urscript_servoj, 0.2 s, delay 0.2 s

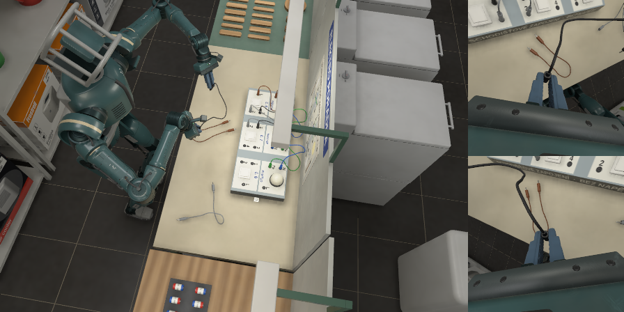R joints 79 33 -75 116 -107 75 51, 438 -10 215, 27 40 -87, 54 -82 -21, 11. L joints 89 73 -85 118 -83 64 14, 445 235 224, 29 -41 -86, -53 -82 21, 11. Torso joints 407. Base. Camera 697 -827 1572, -5 47 -88, 99 17 3
servoj([1.3848, 0.5776, -1.3150, 2.0224, -1.8621, 1.3138, 0.8917]) # right
rq_move(230) # right
servoj([1.5549, 1.2711, -1.4807, 2.0617, -1.4497, 1.1183, 0.2480]) # left
rq_move(230) # left
set_torso([0.407])
set_base([0.000, 0.000, 0.0000])

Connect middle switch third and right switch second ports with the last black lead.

servoj([1.3679, 0.6023, -1.3051, 1.8873, -1.8432, 1.2717, 0.7685]) # right
rq_move(255) # right
servoj([1.5599, 1.0247, -1.5149, 1.8794, -1.5471, 1.1132, 0.3510]) # left
rq_move(255) # left
set_torso([0.410])
